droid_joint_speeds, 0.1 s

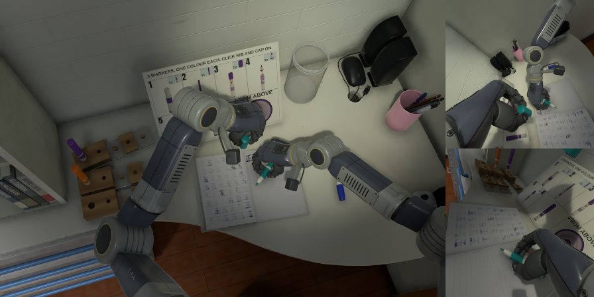R joints 8 59 -84 51 86 -43 -26, 545 73 19, -13 7 -99, 50 87 0, 13, tips 15 33 124, 23 62 125, 6 61 125, -10 41 57, -22 41 52. L joints 36 60 -51 85 69 -89 -28, 541 142 240, -1 2 -100, -51 86 2, 10, tips 15 -32 124, 24 -57 126, 6 -57 125, -10 -43 56, -22 -42 51. Torso joints 580. Base. Camera 137 178 1132, 39 1 -92, 7 -100 1

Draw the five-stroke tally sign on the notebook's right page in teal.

[0.05, 0.06, -0.04, 0.15, -0.11, -0.01, 0.16, 1.00, 0.000, 0.000, 0.000, 0.000, 0.000, 0.000, 0.000, 0.000, 0.000, 0.000, 0.000, 0.000, 0.000, 0.000, 0.000, 0.00, 0.00, 0.00, 0.00, 0.00, 0.00, 0.00, 1.00, 0.000, 0.000, 0.000, 0.000, 0.000, 0.000, 0.000, 0.000, 0.000, 0.000, 0.000, 0.000, 0.000, 0.000, 0.000, 0.000, 0.000, 0.000, 0.00]
